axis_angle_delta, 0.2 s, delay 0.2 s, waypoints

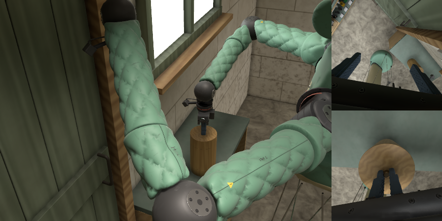R 559 -59 228, 0 0 -100, 34 -94 0, 13. L 564 459 718, 0 0 -100, 58 -81 0, 110. Camera 23 1156 1220, 43 -71 -55, -87 -49 -4

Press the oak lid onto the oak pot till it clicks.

right position: 0.0 0.0 0.0; rotation: 0.61 -0.79 -0.09 0.5; gripper: 4.0
left position: 0.1 0.0 -0.1; rotation: 0.37 -0.01 -0.93 0.7
